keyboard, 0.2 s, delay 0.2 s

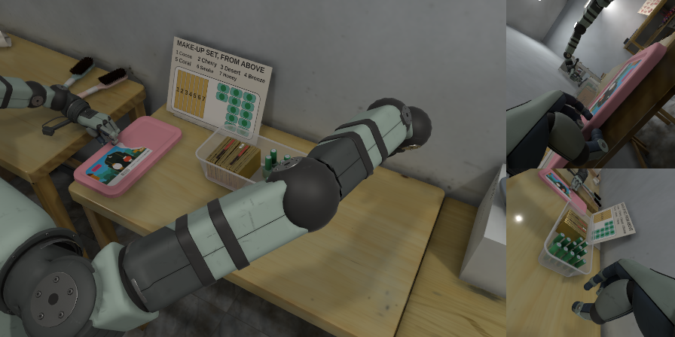R 188 648 634, 1 100 1, -55 0 83, 13, tips 13 21 105, 13 57 106, 5 37 62, -8 34 55. L -375 794 872, 52 80 -30, -69 60 40, 9, tips 14 -24 90, 15 -54 91, 5 -37 59, -8 -34 52. Base. Camera 795, -1 71 70, 100 1 0

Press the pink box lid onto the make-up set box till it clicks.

R> x1 L> d7 r23 s4 q2 x9 thumb 1 -2 0 index 0 3 -1 ring 0 -1 -1
